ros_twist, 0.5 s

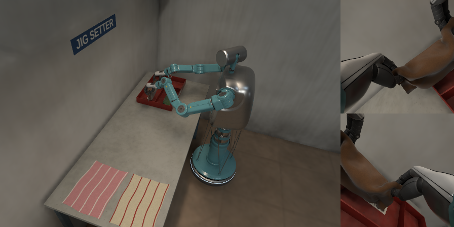R 685 -89 179, 26 1 -97, 97 1 26, 0, tips 18 43 123, 22 58 126, 4 52 124. L 684 96 178, 26 0 -96, -96 -1 -26, 0, tips 18 -44 122, 21 -59 126, 5 -54 124. Base. Camera 112 1502 1292, 19 -73 -66, -95 -31 6

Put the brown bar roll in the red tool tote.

right_twist: {linear: {x: 0.000, y: 0.000, z: 0.000}, angular: {x: 0.00, y: 0.00, z: 0.00}}
right_gripper: {position: 0.000}
right_thumb: {thumb_x: 0.000, thumb_y: 0.000, thumb_z: 0.000}
right_index: {index_x: 0.000, index_y: 0.000, index_z: 0.000}
right_middle: {middle_x: 0.000, middle_y: 0.000, middle_z: 0.000}
left_twist: {linear: {x: 0.000, y: 0.000, z: 0.000}, angular: {x: 0.00, y: 0.00, z: 0.00}}
left_gripper: {position: 0.000}
left_thumb: {thumb_x: 0.000, thumb_y: 0.000, thumb_z: 0.000}
left_index: {index_x: 0.000, index_y: 0.000, index_z: 0.000}
left_middle: {middle_x: 0.000, middle_y: 0.000, middle_z: 0.000}
cmd_vel: {linear: {x: 0.005, y: -0.015}, angular: {z: 0.001}}
